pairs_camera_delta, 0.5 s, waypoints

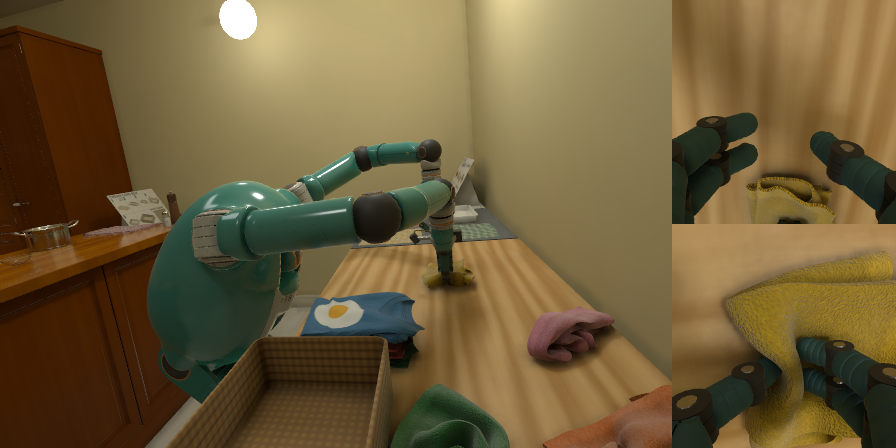R 292 141 963, 17 92 34, 25 -37 89, 8, tips 0 -9 146, 12 16 147, -12 17 147. L 314 6 1151, 12 98 18, 96 -7 -26, 35, tips 0 26 145, 12 -26 147, -12 -25 147. Base. Camera 1156, -12 -98 -18

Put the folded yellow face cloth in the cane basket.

R: position x=-4 y=-23 z=-5 rotation rx=-0.5 ry=+0.3 rz=+0.3 grip=-8 thumb thumb_x=+0 thumb_y=+17 thumb_z=-8 index index_x=+0 index_y=-15 index_z=-6 middle middle_x=+0 middle_y=-14 middle_z=-5 | L: position x=+0 y=+0 z=+0 grip=-1 thumb thumb_x=+0 thumb_y=+1 thumb_z=+0 index index_x=+0 index_y=+0 index_z=+0 middle middle_x=+0 middle_y=-1 middle_z=+0 | base forward=+0 left=+0 turn_left=+0.0
